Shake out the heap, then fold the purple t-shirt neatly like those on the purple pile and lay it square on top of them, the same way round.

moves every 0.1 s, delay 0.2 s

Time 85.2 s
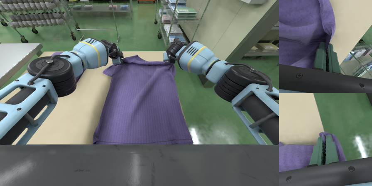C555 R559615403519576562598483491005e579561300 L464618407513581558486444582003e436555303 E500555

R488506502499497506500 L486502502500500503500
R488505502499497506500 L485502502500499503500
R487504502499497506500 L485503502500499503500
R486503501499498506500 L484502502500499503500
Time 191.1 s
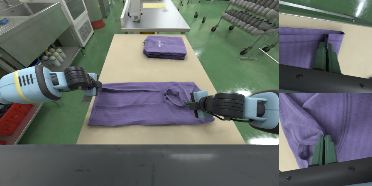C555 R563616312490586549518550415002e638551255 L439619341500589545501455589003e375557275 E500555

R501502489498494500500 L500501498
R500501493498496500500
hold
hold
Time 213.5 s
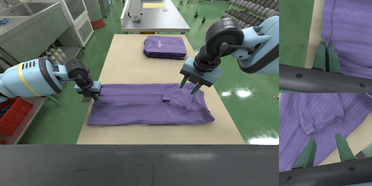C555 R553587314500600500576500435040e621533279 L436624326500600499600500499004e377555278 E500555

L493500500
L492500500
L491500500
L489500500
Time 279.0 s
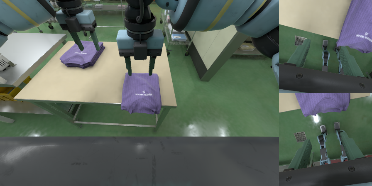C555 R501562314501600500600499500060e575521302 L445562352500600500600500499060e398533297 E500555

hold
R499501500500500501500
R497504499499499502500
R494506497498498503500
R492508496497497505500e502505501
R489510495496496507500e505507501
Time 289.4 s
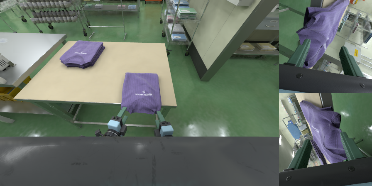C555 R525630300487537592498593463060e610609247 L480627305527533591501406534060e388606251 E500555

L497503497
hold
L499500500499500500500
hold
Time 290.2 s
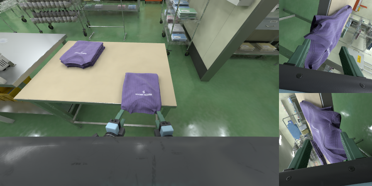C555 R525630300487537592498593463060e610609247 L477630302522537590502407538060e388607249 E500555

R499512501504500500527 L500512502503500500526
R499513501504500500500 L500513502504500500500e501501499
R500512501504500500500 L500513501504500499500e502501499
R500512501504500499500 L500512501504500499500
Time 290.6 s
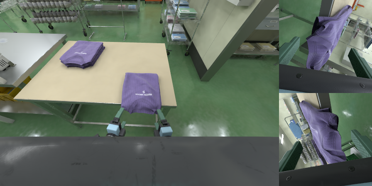C555 R525633300487533593498594466105e609609246 L477633303522534592502406534105e388608247 E500555

R499513501503500499500 L500512501504500500500
R499513501503500500500 L500512501504500500500
R500512502504500500500 L500513501503500500500
R500512502504500500500 L500513502503500500500
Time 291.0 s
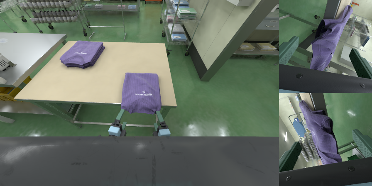C555 R525639301487528595499596472105e608611245 L477639303522528594501404528105e389609247 E500555

R500512501504500500500 L500512502504500500500
R500512501503500500500 L500512501504500500500
R500508501502500500500 L500508499
L500503499
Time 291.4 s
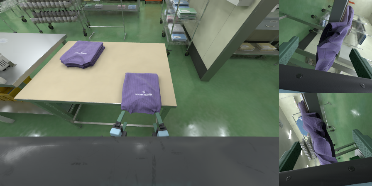C555 R525644302487522597499597478105e606612244 L477644304522522595501403522105e391610245 E500555

hold
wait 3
L500500501
L500500502
hold
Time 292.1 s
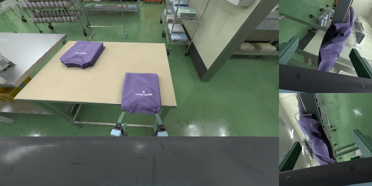C555 R525646302487520597499598479105e606613244 L477646304522520595501402521105e391611245 E500555

hold
hold
R502495505 L500495505
R504489511 L499490511
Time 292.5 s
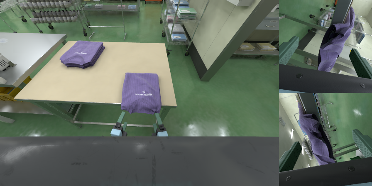C555 R525646302487520597499598479105e606613244 L477646304522520595501402521105e392611245 E500555

R505488514e505494510 L499489513
R504490513e505494510 L499490513e498496510
R504492513 L500492513e499496510
R504494513 L500495513e500497508
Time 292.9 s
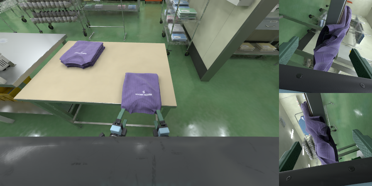C555 R527642306487521597499598479105e607611246 L477642308522521595501402521105e391610247 E500555

R504497512 L500498512e501498506
R504499512 L500499512e501498506
R503499513 L500499513
R502500513 L500500513500500499500
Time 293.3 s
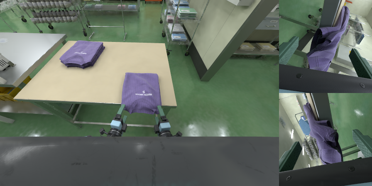C555 R528640312487521597499598479105e609609249 L477640314522521595501402521105e391608250 E500555

R501500512 L500500512
R500500512 L501499512
R500499512 L501499512
R500500512 L501500512
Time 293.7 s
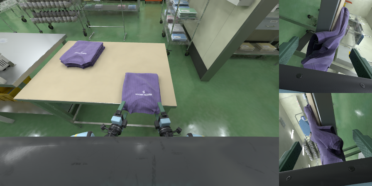C555 R529640317487521597499598479105e609607251 L477640320522520595500402521105e391608253 E500555

R499500512 L501500512
R498500511 L501500511
R499500507 L500500507
hold
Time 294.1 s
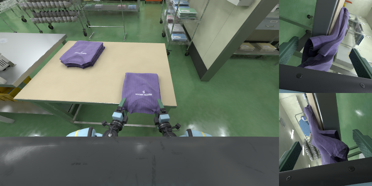C555 R529639322487520597499598479105e608607253 L477640325522520595500402521105e393608255 E500555

hold
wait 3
L500501499
hold
hold
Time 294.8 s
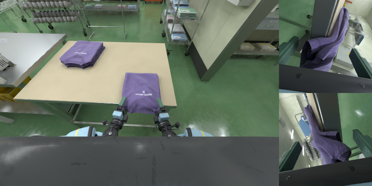C555 R529640324487521597499598479105e608607254 L477640326522520595500402521105e393607256 E500555

hold
R500498500501500500485 L500499500501500500485
R500496500502500500500 L500498500502500500500
R500496500502501500500 L500498499503500500500
R500496499502501500500 L500497499
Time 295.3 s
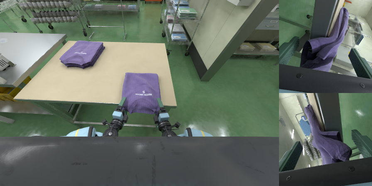C555 R529639324487520597499598480094e608607254 L477640326522519596500402520095e393607256 E500555

R500496499503500500500 L500498499502500500500
R500497499 L500497499503500500500
R500498499502500499500
R500497499503500499490 L500498498502500501490e501499502
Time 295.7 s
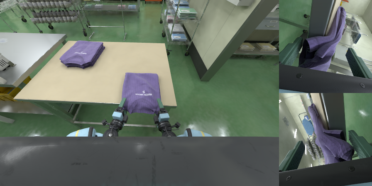C555 R529637323488516598499599484090e608607253 L477639325522516596500401516090e393608255 E500555

R500498498 L500498498502500501500
R500498497502500500500 L500498497502500500500
R499498496 L499498496
R499499495501500500500e500499501 L499498495502499500500
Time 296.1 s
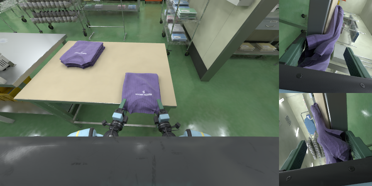C555 R529636323488513598500599487080e608607253 L477638325522513597501401513080e393608255 E500555

R500499495502500500500 L500498496
R500498496502500500487 L500498496501500500487
R500498496 L500497496
R500498496 L500498495501500499500
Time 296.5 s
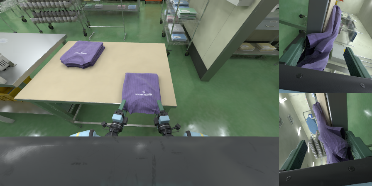C555 R528636321488511599500599489073e608608253 L477637323521511597501401511079e393608254 E500555

R500498497501500500500 L500498496
R500498497 L499497497501500500500
R500498498501500500500 L499496498
R500498498501500500489 L500497498501500500489
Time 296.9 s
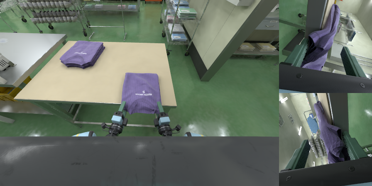C555 R528635319488509599500600490067e608608252 L477636321522510597500400510067e393608253 E500555

L500498499501500500500
R500499499 L500498499
R500498500 L500498499
L500498500
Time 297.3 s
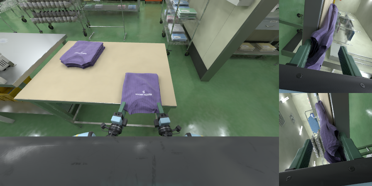C555 R528634318488509599500600491056e608608252 L477635320522508597500400508056e392608253 E500555

L500498500
R500499500500500500496 L500498500500500500496
L500499501
R500500501
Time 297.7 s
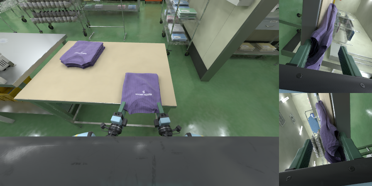C555 R528634318488509599500600491056e608608252 L477634320522508597500400509056e392608253 E500555

R500500503 L501500502
R500500503 L501500503
R500500504 L500500505
R500501505 L500500505
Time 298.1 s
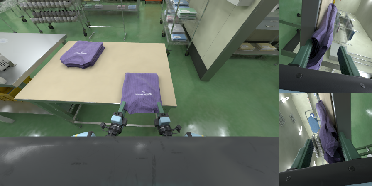C555 R528633319488509599500600491052e608608252 L477634321522508597500400509052e392608253 E500555

R500501505 L500500506
R500501505 L500500506
hold
R500500501
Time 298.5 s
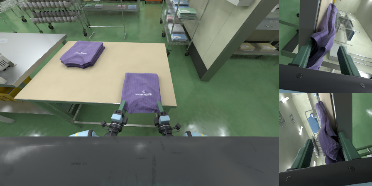C555 R528634321488509599500600491052e608608253 L477634323522508597500400508052e393608254 E500555

hold
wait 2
R500500498500500500496 L500500498500500500494
R500500496 L500501497
R500500495 L500501496
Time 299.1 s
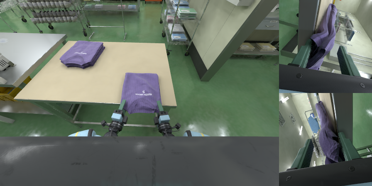C555 R528634322488509599500600491052e608607253 L477634323522508597500400509052e393608254 E500555

R500500496 L500500496
R500500496 L499500496
R500500496 L499500496
R500500496 L500500496
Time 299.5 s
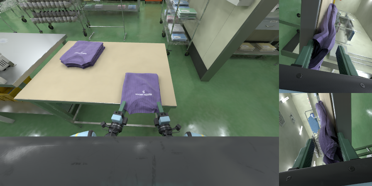C555 R528634320488509599500600491048e608608252 L477634322522508597500400509046e392608254 E500555

R500500496 L500500496
R500500496 L500501496
R500500496 L500501497e498498502
L500500498500501500500e498498503
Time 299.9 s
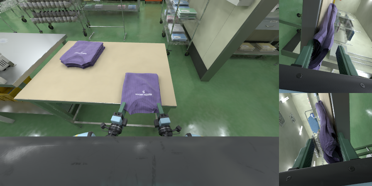C555 R528634318488509599500600491048e608608251 L477634320522508597500400508046e392608253 E500555

hold
R500500500
hold
hold
hold
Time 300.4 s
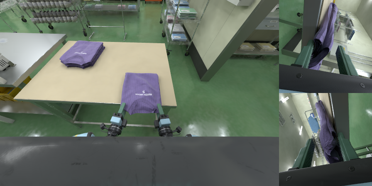C555 R528634317488509599500600491048e608608251 L477634319523508597501400508046e391608253 E500555

R500502502 L500502502
R501503504500499501500 L500503505500499500500
R501502509 L500501508
R501501511e499497508 L501500510
R500500508 L501500507
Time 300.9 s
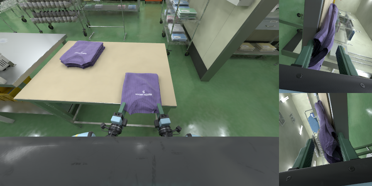C555 R529635318487509599499600491048e608608251 L477635321522508597500400508046e392608253 E500555

hold
L499500500
R500500500500500500496 L499500500500500500497
R500500500
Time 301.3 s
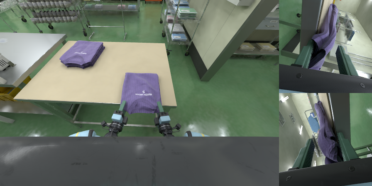C555 R529635321487508599499600491048e608607253 L477635323522508597500400508046e393608254 E500555

L500500500
R500499500
R500498500 L500499500
hold
hold
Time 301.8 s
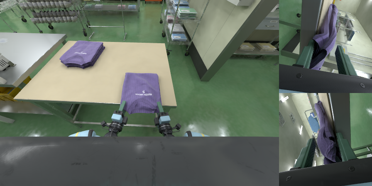C555 R529634321487508599499600491044e608607253 L477635323522508597500400508043e393608254 E500555

hold
R500502499500500500486 L500500495500500500503
R500503499 L500500491
R499503498 L499500490
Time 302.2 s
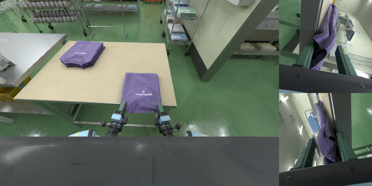C555 R529634321487508599499600491044e608607253 L477634323522508597500400508043e393608254 E500555

R499503498500501499500 L499499492
L500500495
R500502500500500500490 L501501497498501500509
R500502500 L501501498494501500500
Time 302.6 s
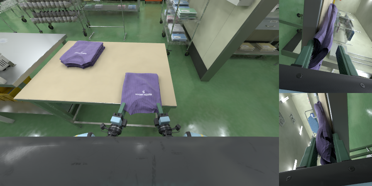C555 R528635320488509599500600491030e608608252 L477634319522508597500400508046e392608252 E500555

L500501500491500500500
R500501499 L500502501489500501500
R500502500 L500502502489500501500
L500502503489500500500e498493509
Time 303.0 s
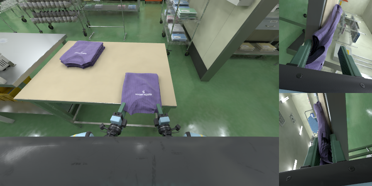C555 R528636320488508599500600491020e608608252 L477635319522518596501402518055e391608252 E500555

L501502504488500500500
R500501500 L501502504488501501500
R500502499500500500490 L501503503489501501505
R500502499500500500490 L500502506494500500500
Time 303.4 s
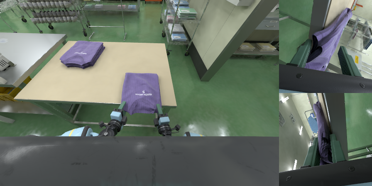C555 R529637320488508599500600491020e607608252 L477636320522535591501406535055e390605256 E500555

R500502500500500500490 L500502508
R500502500500500500494 L500503510
R500502500500500500494 L501504510
L501503509
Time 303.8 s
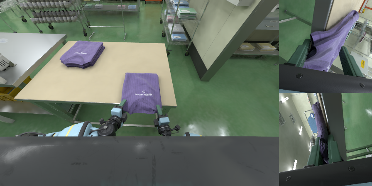C555 R529638320488508599500600491007e607608252 L477637323522542588502409542060e390604259 E500555

R500501500 L500502506500500500492
L499500503504500500500
L500497500507500500500
L500496497509500500500
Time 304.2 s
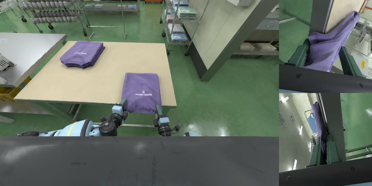C555 R528638320488508599500600491007e607609252 L477638326522541589502409542053e391604260 E500555

L500495497509500499500
L500495496509500499500
L499495497509500500493e501503496
L500497497508500500500e501503497
